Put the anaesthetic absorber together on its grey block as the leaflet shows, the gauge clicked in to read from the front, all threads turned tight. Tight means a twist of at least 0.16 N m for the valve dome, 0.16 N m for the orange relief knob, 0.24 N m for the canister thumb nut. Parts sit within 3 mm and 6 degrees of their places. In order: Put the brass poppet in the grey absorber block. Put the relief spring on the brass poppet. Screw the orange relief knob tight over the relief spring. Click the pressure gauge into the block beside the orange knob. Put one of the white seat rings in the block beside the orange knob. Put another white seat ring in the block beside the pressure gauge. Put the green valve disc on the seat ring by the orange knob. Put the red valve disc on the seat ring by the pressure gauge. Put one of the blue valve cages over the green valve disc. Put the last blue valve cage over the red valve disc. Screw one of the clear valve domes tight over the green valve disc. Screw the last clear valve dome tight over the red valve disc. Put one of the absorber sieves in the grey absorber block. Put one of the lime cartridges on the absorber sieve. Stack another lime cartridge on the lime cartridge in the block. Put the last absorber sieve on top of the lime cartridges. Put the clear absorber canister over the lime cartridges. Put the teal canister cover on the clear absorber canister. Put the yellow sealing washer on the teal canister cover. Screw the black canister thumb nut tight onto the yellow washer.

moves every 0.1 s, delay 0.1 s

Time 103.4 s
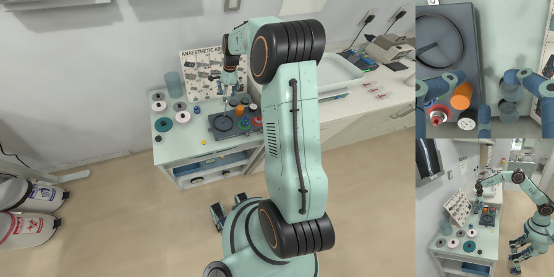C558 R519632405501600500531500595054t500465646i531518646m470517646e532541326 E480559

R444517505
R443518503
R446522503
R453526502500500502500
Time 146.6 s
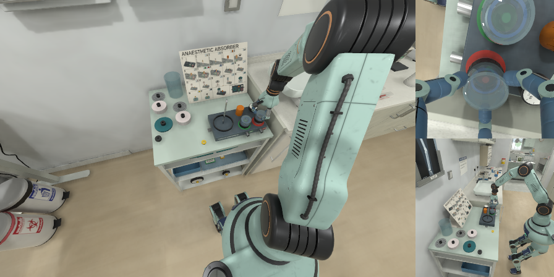C558 R574645380501600501498499600049t500469645i529517646m472517646e556527315 E480559

R500505500
hold
hold
R500501500500522500500
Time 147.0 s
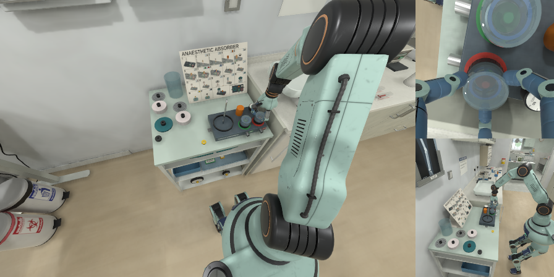C558 R574647380501600501498499600049t500468645i529517646m472517646e556527316 E480559

R500501500500545500500
R499501500500552500500
R499501501499553500500
R499501501499554500500
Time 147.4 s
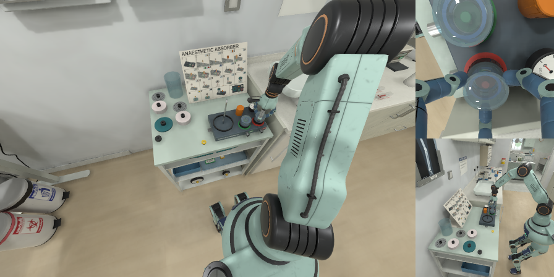C558 R573647380501600500566500576049t500468645i529517646m473517646e556528316 E480559

R500501501500553500500
R500501501500552499500
R500501501500553499500
R500501501500553500500
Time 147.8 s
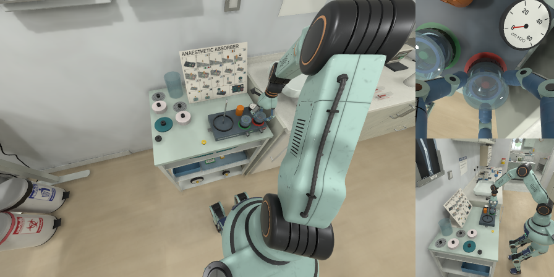C558 R573647380501600499600499506049t500468645i529517646m472517646e556528316 E480559

R500501502500554500500
R500501502500553500500
R500501501500553499500
R501501501500553499500
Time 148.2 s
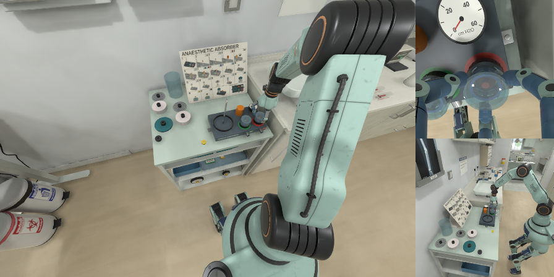C558 R573647380500600499573500432049t500468645i529517646m472517646e556528316 E480559

R501501501500553500500t500529487i462478477m536477477
R501501501500553500500
R501501501499550500500t500523491i470482485m528481485
R501501501500531500500t500508498i489493497m511493497
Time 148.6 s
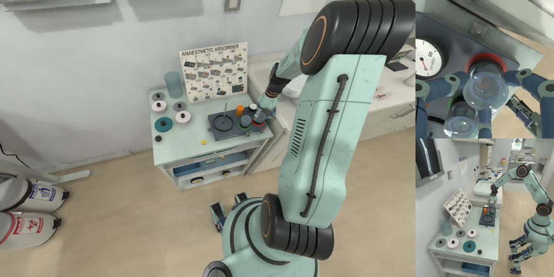C558 R573647380499600500505500400049t500468645i529517646m472517646e557528316 E480559

R501501501500512500500t500499500i501500500m500501500
Rt500497500i503501500m498502500
Rt500495500i504502500m497502500
Rt500494500i505502500m495502500
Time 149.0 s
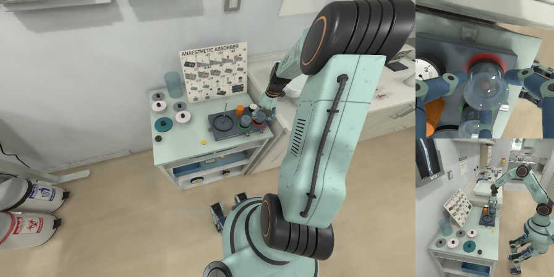C558 R573647380499600500494500400057t500465646i532519646m469519646e557528316 E480559

Rt500495501m495502500
Ri502501501m497501500
R500500500500496500500
R500499500500475500500
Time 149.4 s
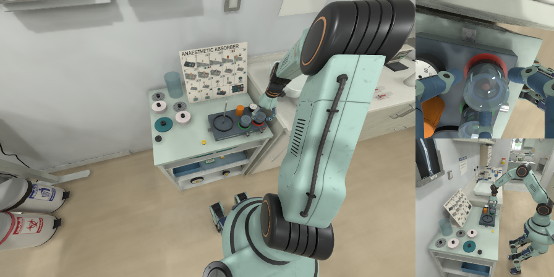C558 R573647380499600500497500400065t500460647i536521647m465521646e557528317 E480559

R500497500501454500500
R500496500501444500500
R500497499501442501500
R500498500500442501500
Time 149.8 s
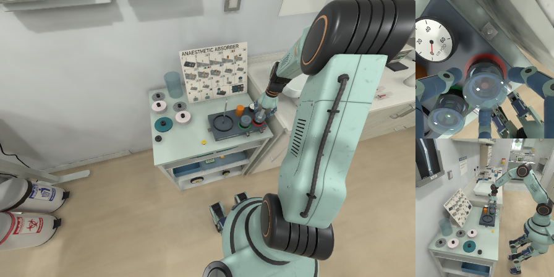C558 R573646380499600500568501427065t500460647i536521647m465520646e556528316 E480559

R500499500500443500500
R500500500501443500500
R500500500501443501500
R500500500500442501500
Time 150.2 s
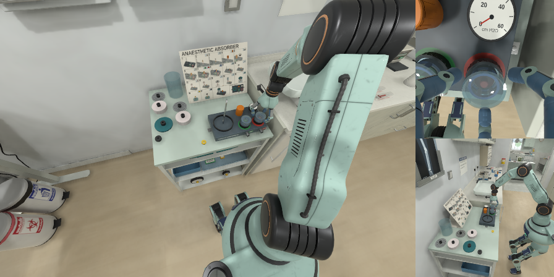C558 R573646380499600500600501505065t500460647i536521647m465520646e556528316 E480559

R500500500500442500500
R500500500501443500500
R500500500501442501500
R500500500500442501500
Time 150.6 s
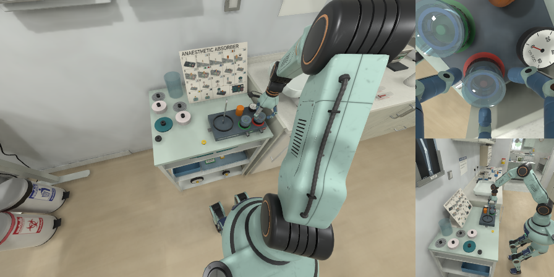C558 R573646380499600500558500581065t500460647i536521647m465520646e556527316 E480559

R500500500500443500500
R500500500500442500500
R500500500500443500500
R500500500500442500500
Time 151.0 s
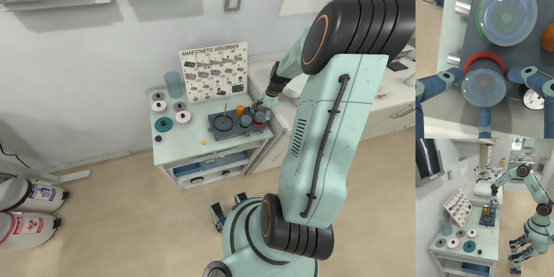C558 R573646380500600500475500597065t500460647i536521647m465520646e556528316 E480559

R500500500500442501500
R500500500500443501500
R500501500501443500500
R500502499501443500500
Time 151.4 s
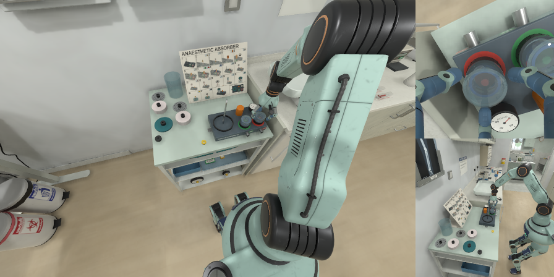C558 R573646380500600500409500542065t500460647i536521647m465520646e556528316 E480559

R500502499500442500500
R500503500500442500500
R500503501500447500500t500505500i495497500m504497500
R500502500500467500500
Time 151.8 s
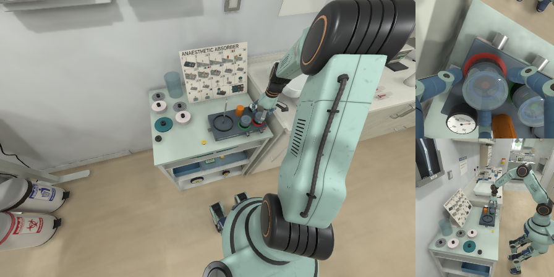C558 R574647380500600500409500459063t500461647i535520647m466520646e556528316 E480559

R500501500500489500500t500505500i495497500m504498500
Rt500505500i495497500m504498500
Rt500505500i499499500m504498500
Rt500501500i498499499m501500500
R500500500t500512496i483490494m515491495
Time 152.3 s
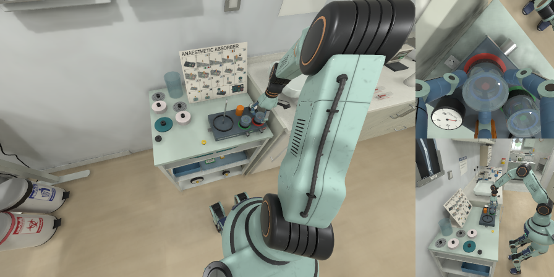C558 R574647380500600500413500450052t500467647i530517647m470517646e556528316 E480559

Rt500524490i468482484m529483485
R500500500500504500500t500532484i460477475m538478476
R500499500500525500500
R500499500500547500500m537479477
R500499500500556500500
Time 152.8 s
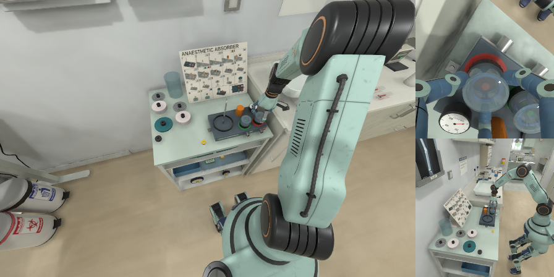C558 R574648380500600500401500485049t500469646i529516646m472517646e556528316 E480559

R499499500500557500500
R499499500500558499500
R499499501500557499500
R499499501500558500500
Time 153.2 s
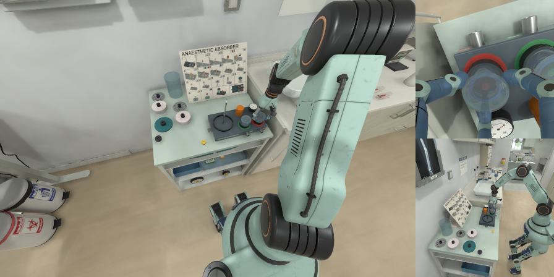C558 R574648380500600500425500566049t500468646i529516646m472516646e556528316 E480559

R500499501500559500500
R500499501500558499500
R500499501500558499500
R500499501500558499500
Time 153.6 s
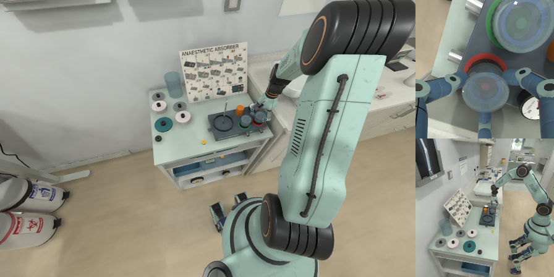C558 R574648380500600500504500600049t500468646i529516646m472516646e557528316 E480559

R500499502500559500500i460480476
R500499502500559500500
R500499501500558499500
R501499501499557499500
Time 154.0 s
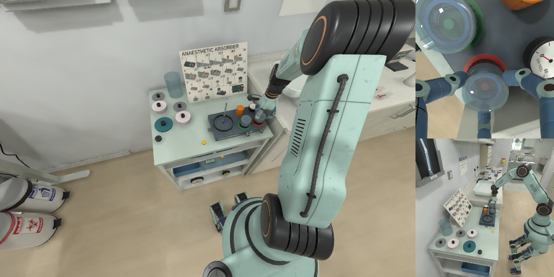C558 R573648380500600501580500560049t500468646i529516646m471516646e556528316 E480559

R501499501499558500500
R501499501500558500500
R501499501500558499500
R501499501500557499500
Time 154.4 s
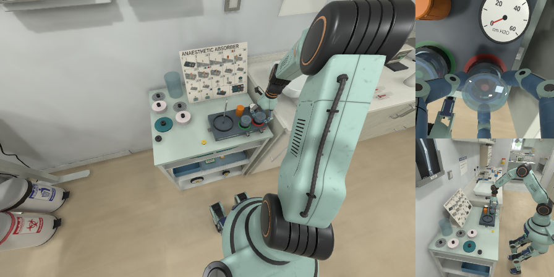C558 R573648380500600500597500476049t500468646i528516646m471516646e556528316 E480559

R501499501500558500500
R501499500500557500500
R501499500499558500500i462479476m538481477
R501499500499558500500
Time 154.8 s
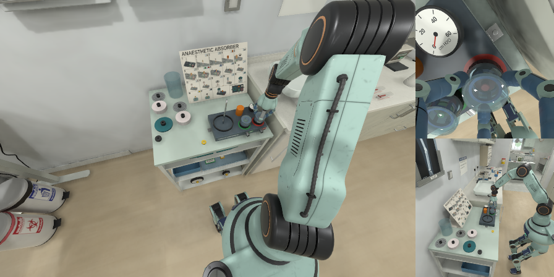C558 R573648380500600500543500410049t500469646i528517646m471516646e556528316 E480559

R501499500500554500500t500523491i470483485m531485485
R501498500500534500500t500508498i489494497m511494497
R501498500500512500500t500499500i500501500m499500500
R500499500t500497500i502502500m497501500
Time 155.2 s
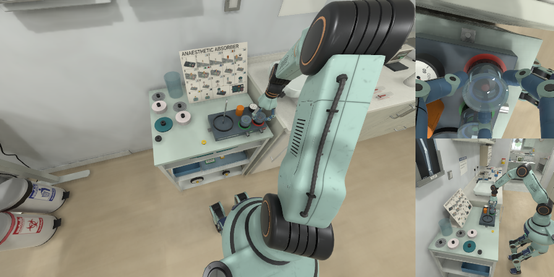C558 R574648380500600500492500400052t500467646i529518647m469517647e556528316 E480559

Rt500495500i504502500m497502500
Rt500493500i505502500m496502500
Rt500495500m497502500
hold
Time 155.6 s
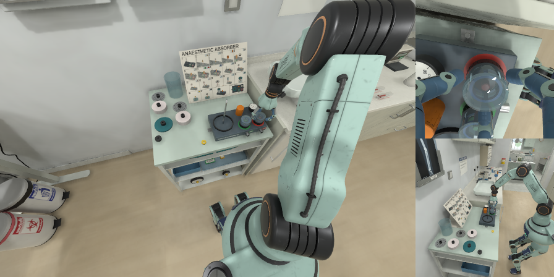C558 R573647380500600500492500400063t500460646i534520647m465519647e556528316 E480559

hold
hold
R500499500500475500500
R500497500500451500500
R500496500500442500500
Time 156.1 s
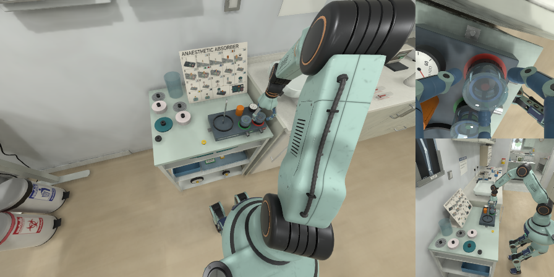C558 R573647380500600500529500404065t500460646i535520647m465520646e556528316 E480559

R500497500500442500500
R500498500500442501500
R500499500500442501500
R501500500500442500500
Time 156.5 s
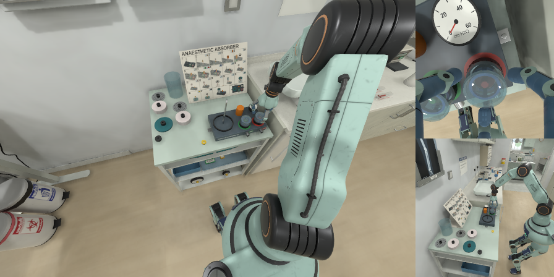C558 R573646380500600500592500461065t500460646i535520647m465520646e556528316 E480559

R500500500500442500500
R500500500500442501500
R500500500500442501500
R500500500500442501500
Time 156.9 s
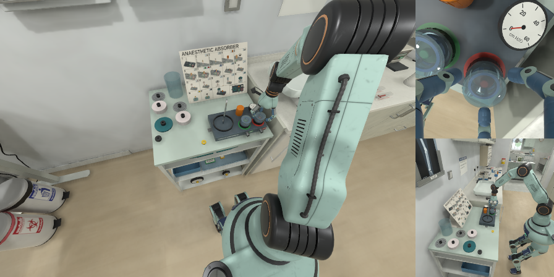C558 R573646380500600500588500548065t500460646i535520647m465520646e556528316 E480559

R500500500500443500500
R500500500500442500500
R500500500500442501500
R500500500500442501500
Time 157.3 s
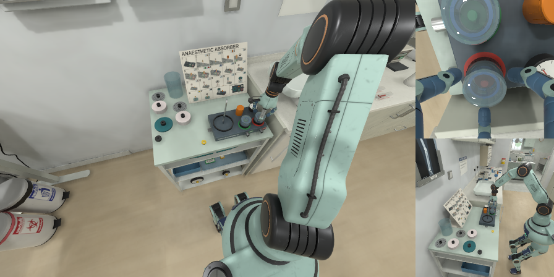C558 R573646380500600500519500598065t500460646i535520647m465520646e556528316 E480559

R500500500500441500500
R500500500500442500500
R500500500500443501500
R500500500500442501500
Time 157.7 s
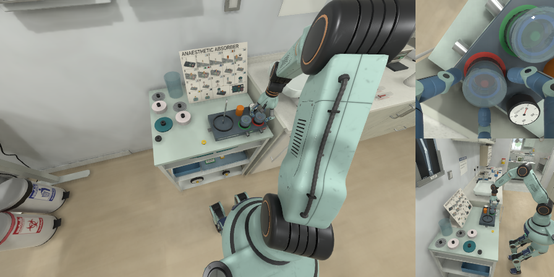C558 R573646380500600500436500576065t500460646i535520647m465520646e556528316 E480559

R500500500500442500500
R500502500500442500500
R500503500500442500500
R500503500501443501500
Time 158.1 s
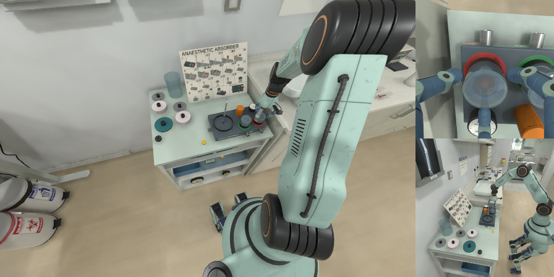C558 R574647380500600500400500498065t500460646i535520647m465520646e556528316 E480559

R500503500500446501500t500504500i496498500m504498500
R500502500500466500500
Rt500504500i496498500m504498500
R500500500t500504500i496497500m504498500
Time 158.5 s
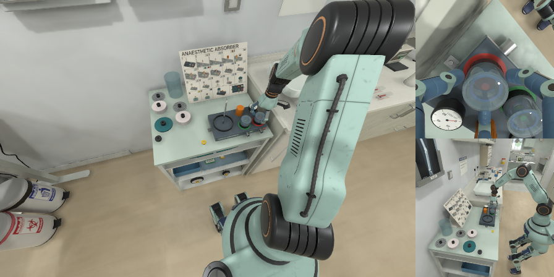C558 R573648380500600500414500449057t500464646i532518647m468518647e556528316 E480559

R500500500500500500500t500504500i496497500m504498500
Rt500504500i499500500m504498500
Rt500505499i491495498m508496498
Rt500518494i476486489m523487490
Rt500529487i463479478m535480479
Rt500531485i461477475m538478476
R500500500500504500500i462478476m537479477
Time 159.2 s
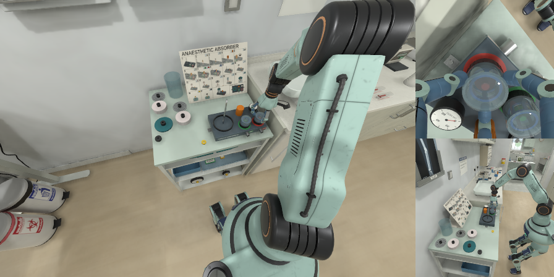C558 R573648380500600500414500449049t500468646i529517646m472516646e556528317 E480559

R500499500500524500500i462477476
R500499500500546500500t500529486
R500499500500557500500
R500499500500558499500
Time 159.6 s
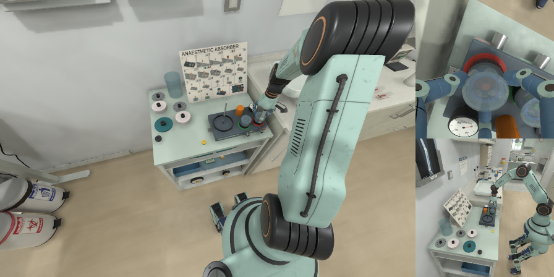C558 R573648380500600500400500505049t500468646i529517646m472516646e556528316 E480559

R500499500500559499500
R500499500500558500500
R500499500500557500500
R500499500500558500500
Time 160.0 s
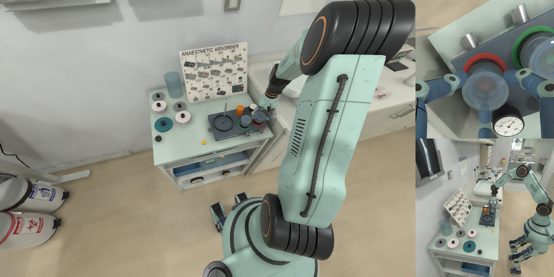C558 R574648380500600500440500580049t500468646i529517646m473516646e556528316 E480559

R500499501500559500500
R500499501499558499500
R500499501499558499500
R500499501500558500500
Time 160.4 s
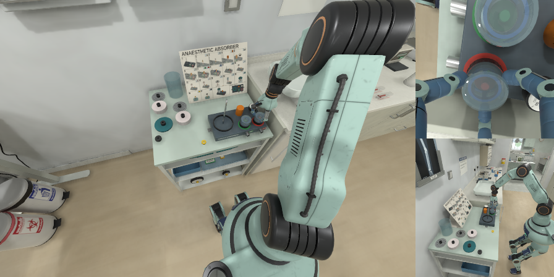C558 R574648380500600500525500597049t500467646i529516646m472516646e556528317 E480559

R500499501500558500500
R500499501500557499500
R500499501500559499500
R500499501500558500500
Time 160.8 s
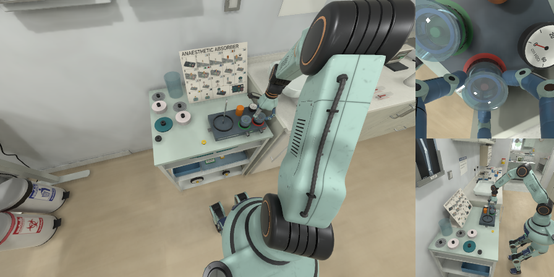C558 R574648380500600500591500542049t500467646i529516646m472515646e556528316 E480559

R500499501500557500500
R500499501500558500500
R500499501500558500500
R501499501499558500500
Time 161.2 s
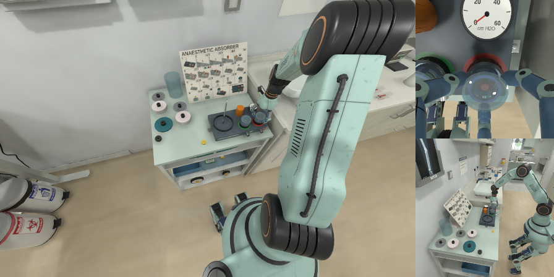C558 R573648380500600501590500456049t500467646i529517646m472515646e556528316 E480559

R501499501499558500500
R501499501500559499500
R501499501500558499500
R501499501500554500500t500523491i471482485m529484485
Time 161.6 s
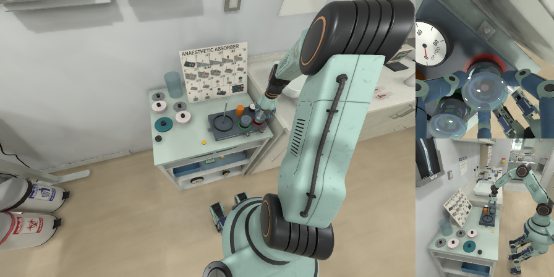C558 R573648380500600500523500403049t500467645i529517646m472516646e556528317 E480559

R501499501500533500500t500508498i489493497m511494497
R501499501500511500500t500499500i501500500m499500500
Rt500497500i502501500m498501500
Rt500495500i504502500m497502500
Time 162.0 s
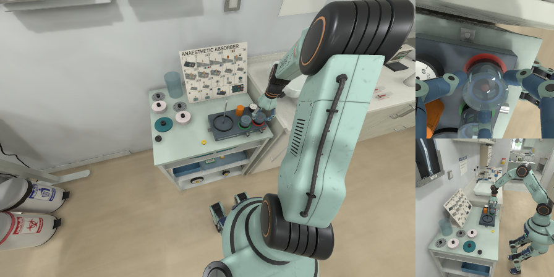C558 R573648380500600500493500400054t500465646i531518647m469517647e556528317 E480559

Rt500494501i505502500m495503500
Rm495503500
Ri502501500m497502500
R500500499500496500500m499500500
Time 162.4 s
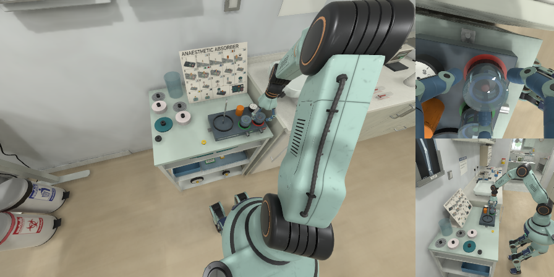C558 R574648380500600500493500400065t500460647i535520647m464520647e556528317 E480559

R500499499500475500500
R500497500500453500500
R500496500500444500500m501500500
R500497500500443500500
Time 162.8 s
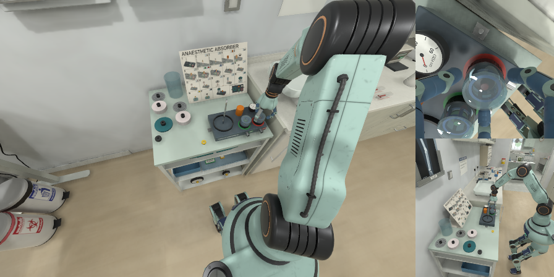C558 R574647380500600500551500414065t500460647i535520647m464520647e556528316 E480559

R500498500500443501500
R500499500500441501500
R500500500500441500500
R500500500500442500500
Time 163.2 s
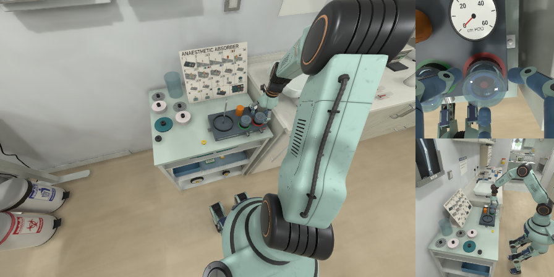C558 R573646380500600500599500484065t500460647i535520647m465520647e556528316 E480559

R500500500500443501500
R500500500500442501500
R500500500500442501500
R500500501500443500500
